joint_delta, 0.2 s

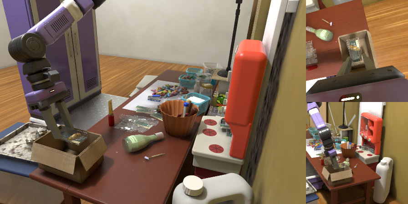R joints -60 -52 107 30 76 -67 -97, 241 -585 96, 31 0 -95, 0 -100 0, 42. Torso joints 259. Camera 722 -1031 470, -34 84 -41, 92 38 2

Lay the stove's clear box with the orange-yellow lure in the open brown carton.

R513501498524490492514499 T477
